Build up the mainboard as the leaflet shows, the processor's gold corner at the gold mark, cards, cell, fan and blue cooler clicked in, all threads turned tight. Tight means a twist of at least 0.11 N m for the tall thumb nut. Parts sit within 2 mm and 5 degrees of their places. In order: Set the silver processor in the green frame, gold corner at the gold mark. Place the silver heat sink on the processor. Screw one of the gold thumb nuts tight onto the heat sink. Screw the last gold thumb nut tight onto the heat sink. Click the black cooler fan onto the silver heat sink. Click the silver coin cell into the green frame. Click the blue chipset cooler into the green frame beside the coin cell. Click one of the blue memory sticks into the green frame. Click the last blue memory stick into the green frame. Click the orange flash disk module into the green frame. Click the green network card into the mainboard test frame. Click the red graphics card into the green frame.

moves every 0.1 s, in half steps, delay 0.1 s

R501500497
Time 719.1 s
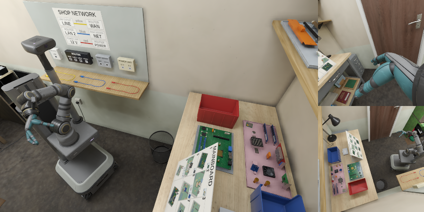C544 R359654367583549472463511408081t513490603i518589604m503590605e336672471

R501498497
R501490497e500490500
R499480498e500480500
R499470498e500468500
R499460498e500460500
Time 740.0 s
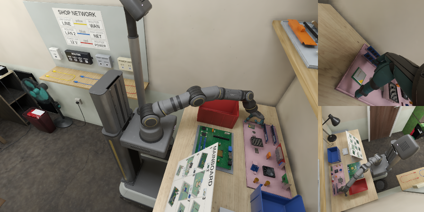C544 R644699413499600494588498453060t513490603i513587604m505537563e544637409

hold
R497508503506500499500t500508501i500497501
R495516505512500497500t500511498i500492498
R495522505512500497500t500514492i500488492
R497520503t500513487i500489488
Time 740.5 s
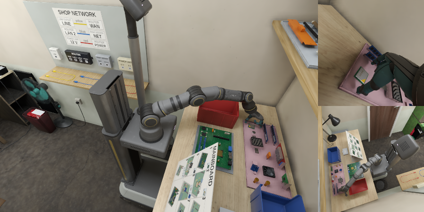C544 R643701414500600498588500453047t513499603i513580605m505537563e544636409

Rt500508493i500494494
R500504498t500503499i500497499m500500498
Rt500500498i500498496m500500499
Rt500499500i500500499
Rt500502500i500498500m500500499
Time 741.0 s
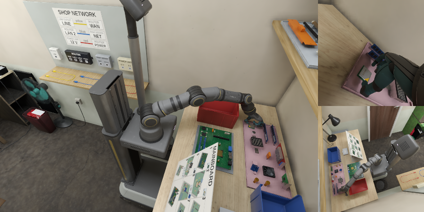C544 R643703414500600500588500453032t513509594i513570594m505537562e544636408

Rt500501498i500499498m500500501
Rt499500500i500499499
Rt500502500i501497498m500500499
R500500498t500500499i500502500m500500501
R498506499t500502498i500499499m500499500
R498512499500498500500t500499498i500501499m500500501
R500514498t500501499i500499499
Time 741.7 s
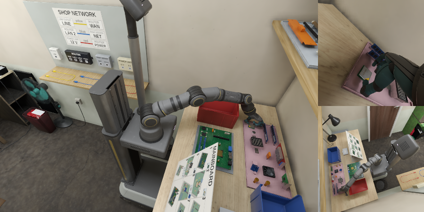C544 R643704414500600500588500453029t513511592i513568593m505536562e544636408

R500514498t500504500i500496499m500500498
R500514498t500499500i500501500m500500501
R498512499t500498499m500500501
R500510498m500500501
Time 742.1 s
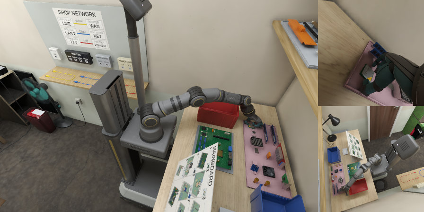C544 R643707414500600500589500454028t513512591i513567592m505536562e545637408

R500506498i500501499
hold
Ri499501500
Rt500505500i500495500
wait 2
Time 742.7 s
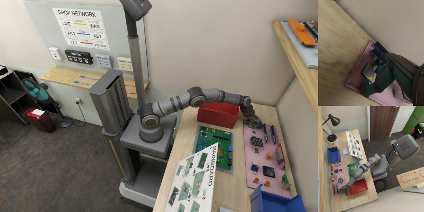C544 R643708414500600500589500454030t513510591i513568591m505537563e545638408

Rt501504500i501495500
hold
Rt501503500i501495500
Ri500495500
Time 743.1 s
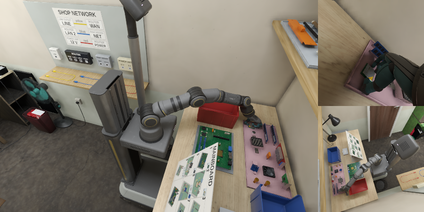C544 R643708414500600500589500453022t513515591i514562591m505537563e545638408

Rt500502500
Rt499500500i500498500
Rt500503499i501496499m500500498
Rt500506498i501493497m500500497
hold
R498498500t500508498i501490497m500500497
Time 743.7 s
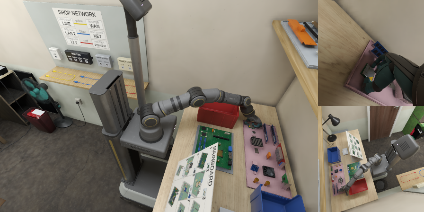C544 R643708414500600500589500453021t514516591i514561591m505537560e545638409

R500490498
R500478498502504500500m500500497
R499464496501508498500
R494454485501518494500
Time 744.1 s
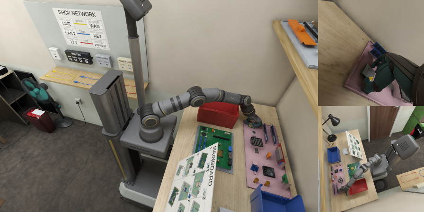C544 R643705414500600500588500452021t514516591i514560592m505537557e545637408

R486450468502528489500m500500497
R474452443503536485500
R456460422503540485500e465432490
R441470409503542487500m500501498
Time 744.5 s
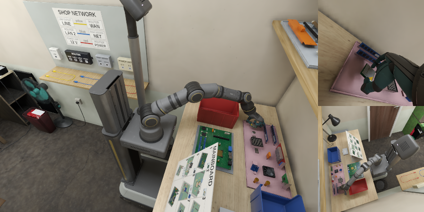C544 R640697407508600501578495437021t514516591i514560592m505537554e541630409

R428480406502544489500
R418488409502544493500
R411492413503544497500
R405494416504544499500
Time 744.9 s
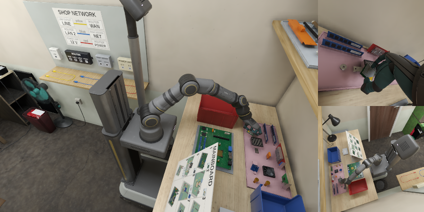C544 R627693390514599499557491418021t514516591i514560592m505538553e533617408

R403496423502546501500
R399498430502546501500
R395500433502546501500
R393502442504544501500
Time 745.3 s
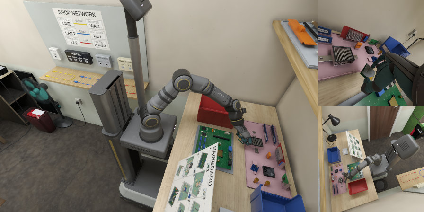C544 R609693376515599498531493405021t514516591i514560592m505538553e525609406

R393504450505544503500
R400506461505544505500
R410508470504544509500
R423510482505542513500
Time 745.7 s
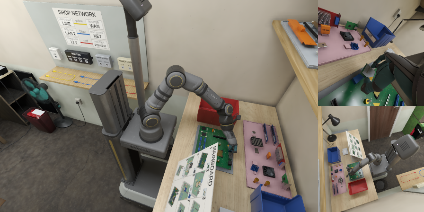C544 R589694367513599497503497400021t514516591i514560592m505538553e517604405

R437512488508542515500
R453514495508540515500
R471518499506536515500
R485520499505526511500
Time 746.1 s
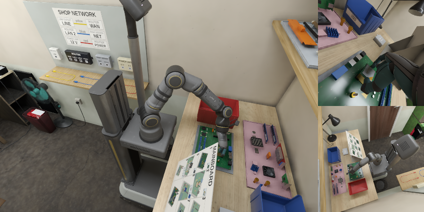C544 R578696365504600499477500403021t514516591i514560592m505538553e516603404

R496518499
R500512498
R500508498
R500506498500500500500
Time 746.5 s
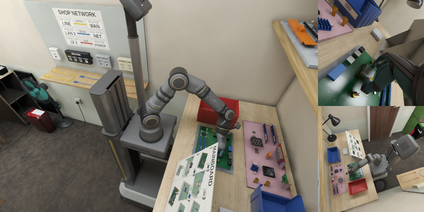C544 R577699366500600500468500405021t514516591i514560592m505538553e520606404

hold
R502502500
hold
R500502500
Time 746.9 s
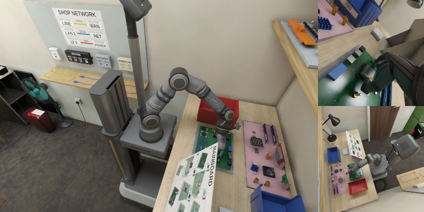C544 R577700366500600500468500405021t514516591i514560592m505538553e521606404

hold
R500500498
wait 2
R500504498
R500508498500498500500
R500510498
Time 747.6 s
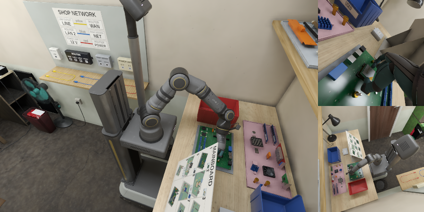C544 R577700366500600500468500405021t514516591i514560592m505538553e521606404

R500508498
R500508498
R500508498
R500508498
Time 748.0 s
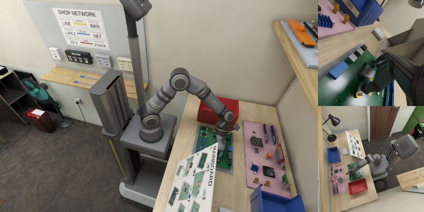C544 R577702365500600500469500405021t514516591i514560592m505538553e522607404

R500506498
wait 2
R500500498
R500498498
R500502500
R500504500
